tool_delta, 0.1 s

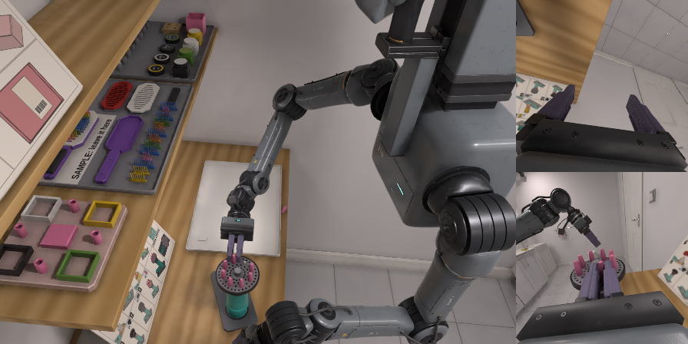R -27 961 709, -6 0 -100, -100 0 6, 13. L -10 971 398, -46 88 -12, 13 -6 -99, 94. Base. Camera 1175, 3 67 74, 100 -4 0

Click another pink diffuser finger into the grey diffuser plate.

R503501500500501500487 L500500500 B500500500
